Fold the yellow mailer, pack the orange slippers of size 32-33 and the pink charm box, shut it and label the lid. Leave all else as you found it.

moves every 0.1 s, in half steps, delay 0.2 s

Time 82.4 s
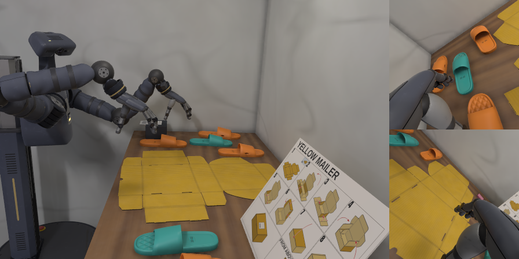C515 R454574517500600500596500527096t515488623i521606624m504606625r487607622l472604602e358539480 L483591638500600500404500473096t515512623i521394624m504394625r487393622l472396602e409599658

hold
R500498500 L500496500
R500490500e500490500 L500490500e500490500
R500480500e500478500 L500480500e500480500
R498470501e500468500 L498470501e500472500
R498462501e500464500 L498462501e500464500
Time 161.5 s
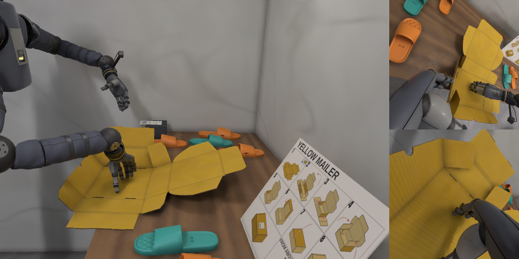C515 R441621515512599501498499600094t518491623i522593627m504607625r487607622l472604602e383568434 L419560591490537408423439483096t515512623i521394624m504394625r487394621l472397603e329512659

R533428464506530533500i499513497 L557488433518548463500
R526444461512544535500 L550496432519548460500
R525456454512550535500t499500500 L542508430519548460500
R524458453512552535500 L536518428518548463500
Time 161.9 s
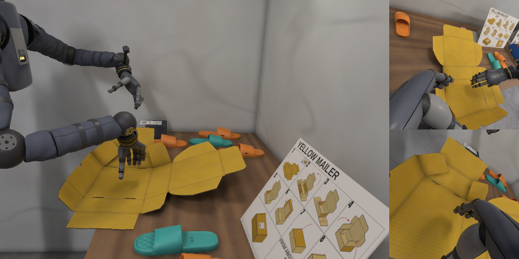C515 R447605508490599505514497599096t516488623i522604625m504607625r487607622l472604602e391563432 L432558577471554421407464509096t515512623i521394624m504394625r487394621l472397603e348524655

R524458453512552535500i500501500 L529528427519548464500
R526458452514552534500 L525534428518548463500
R526462452514552534500 L519540426518548463500
R526468452512552535500 L518542424518548463500
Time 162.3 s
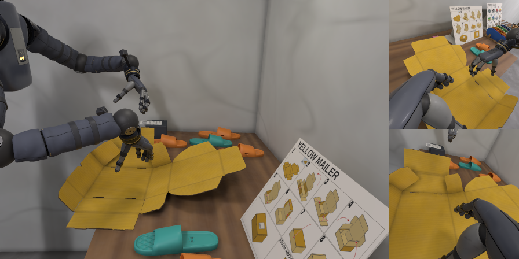C515 R452595499470593522552496586096t515488623i521605625m504607625r487607622l472604602e389561426 L439563563464573443409486540096t515512623i521394624m504394625r487394621l472397603e366532646

R528474451513550536500 L516542425518548463500e558514448
R532478451514550534500 L514544429518548461500
R535486451514552534500 L510550438519548460500
R536492453512552535500 L503558446520548462500
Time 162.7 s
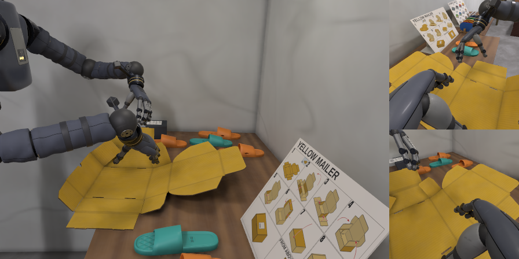C515 R458587488461579548583507556096t515488623i521604625m504607625r487607622l472604602e385559421 L443574546472591469432504573096t515512623i521394624m504394625r487394621l472397603e382537631

R541498453512552535500 L494564460518548463500
R542504452512552535500e497506504 L485572472518550463500
R543510454512550535500e500506504 L481578481518550463500
R544512456512550535500 L478582485517546464500
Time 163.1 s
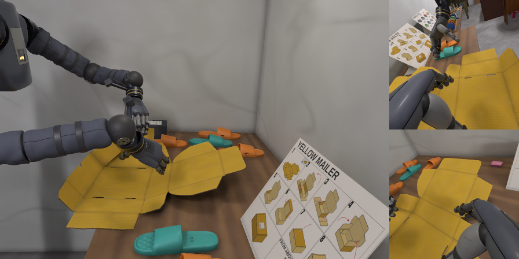C515 R466586479464565567593524526096t515488623i521604625m504607625r487607622l472604602e384559420 L443586538488598487460507591096t515512623i521394624m504394625r487394621l472397603e386540624

R544512456514552534500 L479584486514542467500
R542514459514552534500 L484584491513534473500
R539516472512552535500 L491586496508518485500
R536516487512552535500 L497584499e490524478
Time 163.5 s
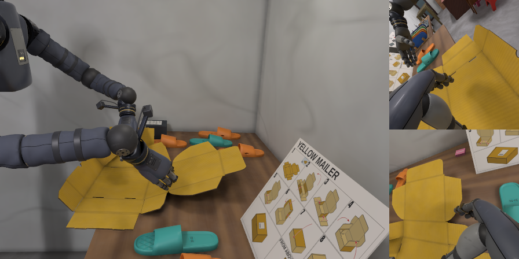C515 R476588470479549585588547495096t515488623i521604625m504607625r487607622l472604602e384559421 L440604535511599499494502600096t515512623i521394624m504394625r487394621l472397603e385546620

R533518510511552533500 L499572503e494520481
R529522528511550533500 L498556501
R523526542514550534500 L500542500
R516530542511544528500 L500530500
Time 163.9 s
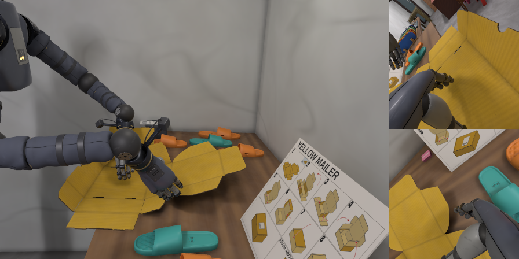C515 R484592469503538592567568470096t515488623i521604625m504607625r487607622l472604602e385561423 L439621535516599501499500600096t515512623i521394624m504394625r487394621l472397603e384551615

R508540527507526517500 L498520501
R503544510 Lm500499501
R503530501 L499518503
hold
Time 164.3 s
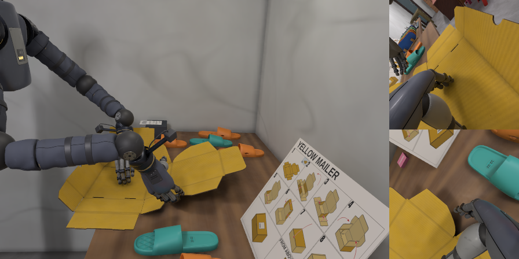C515 R487599476520534592545580461096t515488623i521604625m504607625r487607622l472604602e386565431 L439624534517599499498502600096t514513623i521394624m503394624r487394621l472397603e383553613

hold
Lt502498501
Lm501498502
R504502498
R505502497
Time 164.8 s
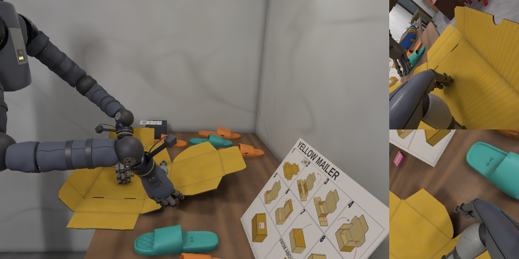C515 R487601476520534592545580461096t515488623i521604625m504607625r487607622l472604602e386566432 L439624534517599498498502600096t514513623i521394624m504394625r487394621l472397603e382553614

hold
Lm501497501
hold
Lt502498501
hold
R504504500 Lm501497500
hold
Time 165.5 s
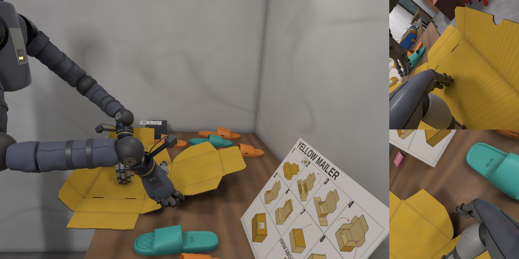C515 R488601476520534592545580461096t515488623i521604625m504607625r487607622l472604602e386566432 L440623534517599498498502600096t515512623i521394624m504394626r487394621l472397603e382553614

Lm501496500
hold
hold
Lm500496500
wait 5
Lt503498501
hold
hold
Li500501500
hold
Lm500496501
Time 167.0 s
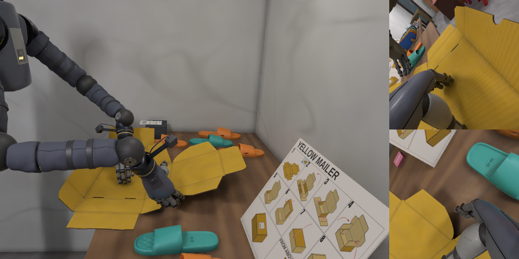C515 R488601476520534592545580461096t515488623i521604625m504607625r487607622l472604602e387566432 L440623534517599498498502600096t515512623i521394624m504394625r487394621l472397603e382553614

hold
hold
L498520501
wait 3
Lm500495500
hold
R500522500
R495544503 Lt502499500
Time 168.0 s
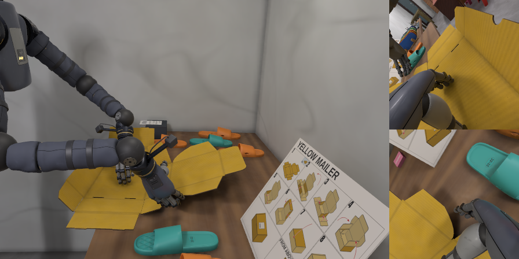C515 R488601476520534592545580461096t515488623i521604625m504607625r487607622l472604602e387566432 L440623534517599498499502600096t515512623i521395624m504394626r487394621l472397603e382553614

R477546508
R457530509
R446500509498492501500 Lt502498501
R446468509500482500500
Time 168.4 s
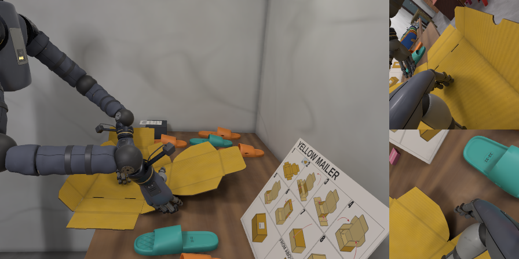C515 R485607477520534592545580461096t515488623i521604625m504607625r487607622l472604602e384567433 L440623534517599498499502600096t515513623i521395624m504394625r487394621l472397603e382553614

R449448519500476500500
R448446537500474500500
R454456561500478500500m500499501
R461468583501486502500m500498501
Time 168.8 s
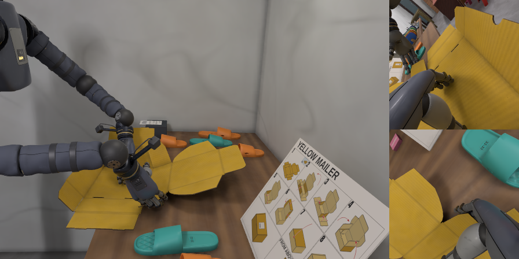C515 R473602480510534593549580465096t515488623i521604625m504608625r487607621l472605602e376567428 L440623534517599498498502600096t515512623i521395624m504394625r487394621l472397603e382553614

R473490592501492502500i499502499m500497501 Lm500494499
R482514594i498502499
R494528578i497503499
R504528557
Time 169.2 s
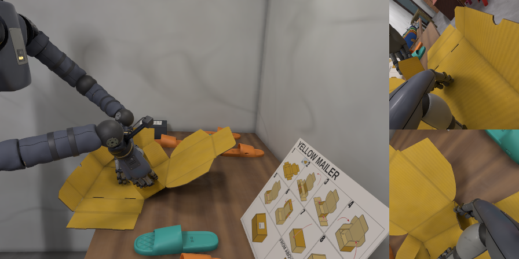C515 R464595495500535594553579471096t515488623i523604625m504607625r487607622l472605602e375568430 L440623534517599498498502600096t515512623i521395624m504394625r487394621l472397603e382553614

R503510514i500502499 Lm501496501
R501484472i501500500 Lt503498501i500501501m501497501
R503470435m500501500
R507472412 Li500501500
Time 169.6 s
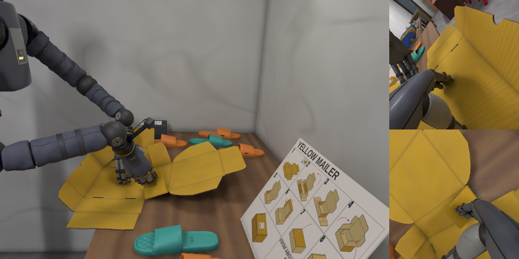C515 R463599507499535594553580471096t515488623i520606624m504605625r487607622l472605602e376571437 L440624534517599499498502600096t515512623i521394624m504392625r487394621l472397603e382553614

R501484402502498499500 Lm501498501
R493494399503498496500
R474502405504496491500
R452506412503494485500 Li500503501m501498500
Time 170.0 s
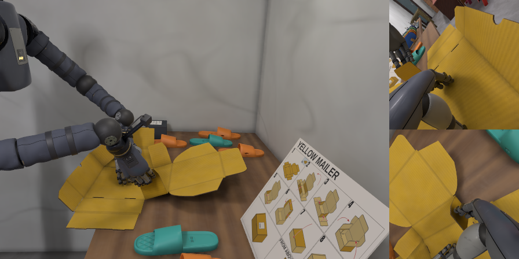C515 R462593488499534594554579472096t515488623i521604625m504606625r487607622l472605602e371565423 L440623534517599498498502600096t515513623i521395624m504392625r487394621l472397603e382553614

R438508420504494482500 Li500504502
R432508425505494484500 Lt502497501i500505502m500499500
R423512442503496489500 Li500504501
R411514462502498495500
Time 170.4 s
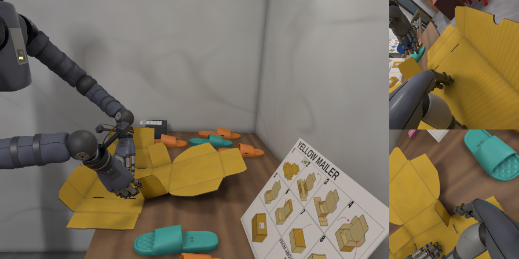C515 R453593471499532595562574475096t515488623i521604625m504606625r488607622l472605602e358562417 L440624534517599498498502600096t515513623i521396625m504393625r487394621l472397603e382553614

R404516477
R400518488 Li500504501
R401518494 Li500506502
R401518494 Lt502496501i500507502m501499501
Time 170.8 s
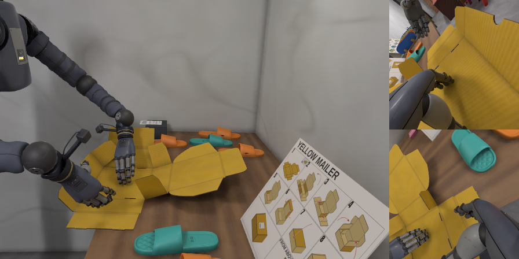C515 R431596462499531595567571477096t515488623i521604625m504606625r487607622l472605602e332555416 L440624534517599498498502600096t515513623i521396625m504393625r487394621l472397603e382553614

R401520494
R402522496
R411534507 Lt502495502
R419548523 Li500507502
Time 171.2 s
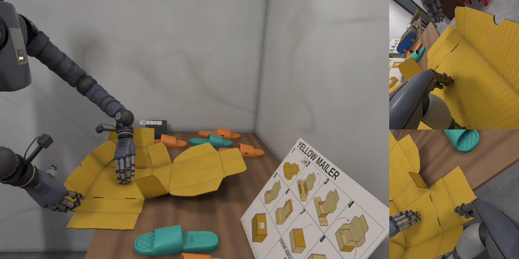C515 R411599461499531595567571477096t515488623i521604625m504606625r487607622l472605602e316550420 L440623534517599498498502600096t515514622i521397625m504393625r487394621l472397603e382553613

R442550540 Lt502494502
R467540552 Lt502494502i500508502
R497514554e492516532 Lt502494502
R522484549
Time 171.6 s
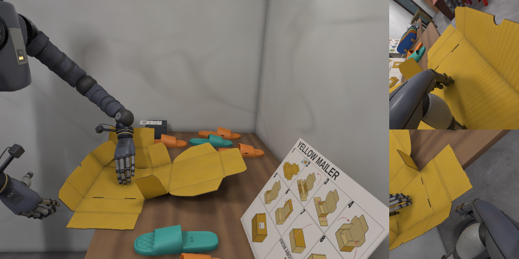C515 R394608466499531595567571478096t515488623i521604625m504606625r487607622l472605602e304546429 L440623534517599498498502600096t515513623i521398625m504393625r487394621l472397603e382553614

R545464541
R556454536 Lt502494502m501499500
R552456545i500502499
R540466562i501502499 Li501508502
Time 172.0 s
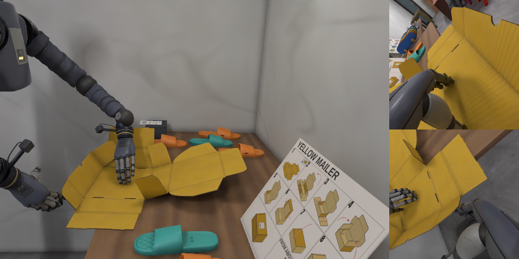C515 R398605477499531595567571478096t515488623i521604625m504606625r487607622l472605602e306551432 L440623534517599498498502600096t515513623i521398625m504393626r487394621l472397603e382553614

R521482577i501503499
R505498584e506526536 Lt502493502
R496506577i501503499e502514521
R495506562e502510517
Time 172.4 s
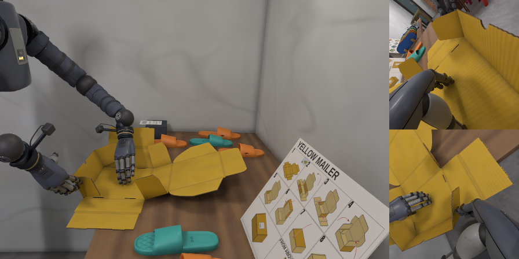C515 R405599488499531595566571477096t515488623i521604625m504606625r487607622l472605602e310556435 L440623534517599498498502600096t515513623i521398625m504394625r487394621l472397603e382553614

R495504541i500499500
Rr500496501
Rr499496501
hold
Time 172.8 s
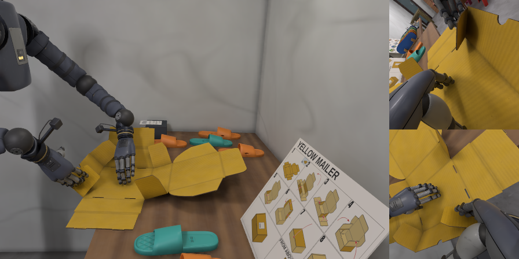C515 R404600501499532595567571477096t515488623i521606624m504607625r488610621l472605602e310559440 L440623534517599498498502600096t515512623i521398625m504394625r487394621l472397603e382553613

Rr499497501 Li500509502
Rr499497501
Lt503493502
R500502500
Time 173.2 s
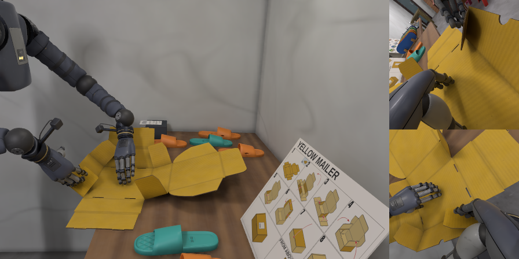C515 R404600502499531595567571478096t515488623i521601626m504606625r488607621l472605602e310559440 L440623534517599498498502600096t515512623i521398625m504393625r487394621l472397603e382553613

Rr499498501 Lt503492502
hold
Li500510502
R503502501
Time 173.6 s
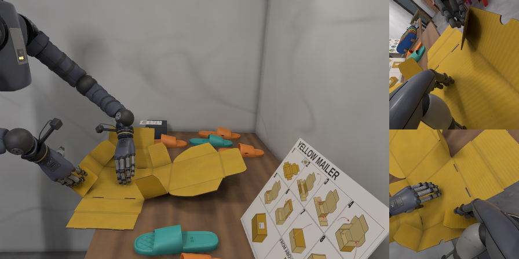C515 R404600502499531595567571478096t515488623i521601626m504606625r488606622l472605602e310559440 L440623534517599498498502600096t515512623i521398625m504393625r487394621l472397603e382553613

Lt503491502
Lt502492502i500511503
R504500498 Lt502493502m500499500
R506496477 Lt502494501i500511502
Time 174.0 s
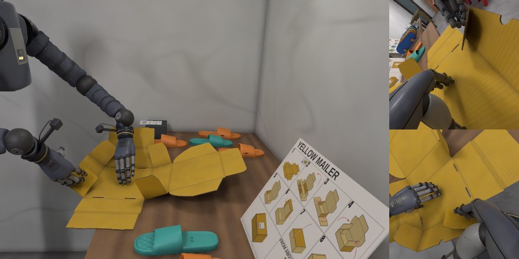C515 R404600502499531595567571478096t515488623i521601626m504606625r488606622l472605602e310559440 L440623534517599498498502600096t515512623i521398625m504393625r487394621l472397603e383553613

R510492447r499499500 Lt502496501i501510502
R518488411r499500500 Li501509502m500499500
R530482388501500497500r500501500 Lm500501500
R562470396506494481500r501502499 Lt502496501
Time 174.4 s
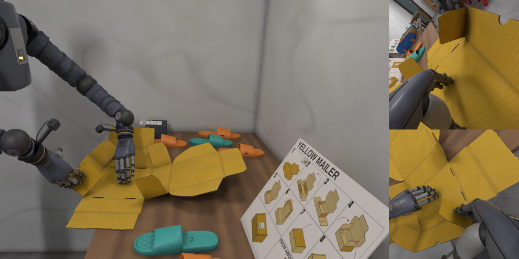C515 R405599494499531595567571478096t515488623i521601626m504606625r487605622l472605602e311557436 L440623534517599498498502600096t515512623i521398625m504393625r487394621l472397603e383553613

R594464417509490466500e559510457
R612464435510488456500e572534482
R614468450510488456500e582542496
R606482472511488462500
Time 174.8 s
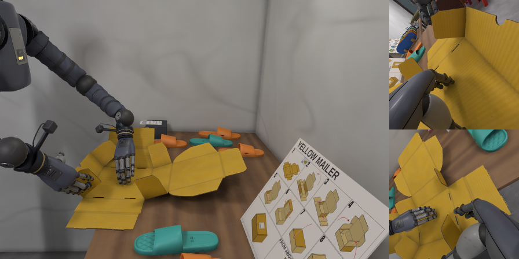C515 R422591472499527596582556486096t515488623i521601626m504606625r488607621l472605602e323556421 L440623534516599498498502600096t515512623i521399625m504394625r487394621l472397603e383553613

R596496496511490469500
R592508514511490474500
R590512524510490476500
R590514528510492476500
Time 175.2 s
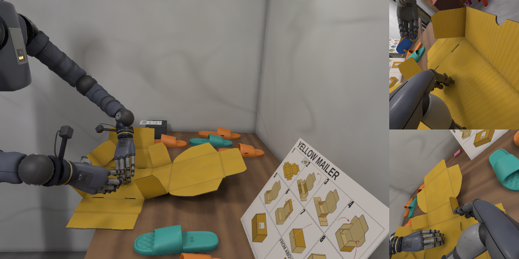C515 R443589469496519598594534497096t515488623i521601626m504606625r488607621l472605602e342565425 L440623534516599498498502600096t515512623i521398625m504394625r487394621l472397603e383553613

R588514528508492477500
R577514524508492482500
R562510519508494485500
R538506511504498491500
